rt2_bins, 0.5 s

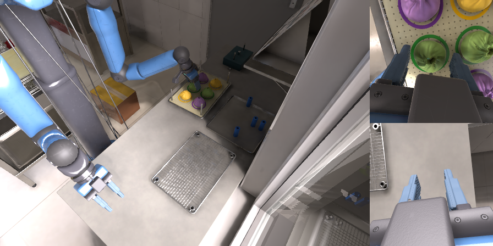R 500 -248 146, 57 1 -82, 0 -100 -1, 42. L 355 446 52, 12 32 -94, 94 -35 0, 68. Base. Camera 821 -302 848, -35 50 -79, 82 57 -1

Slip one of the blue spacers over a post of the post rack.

0 128 128 128 128 128 128 141 185 102 175 132 126 121 134 128 128 128
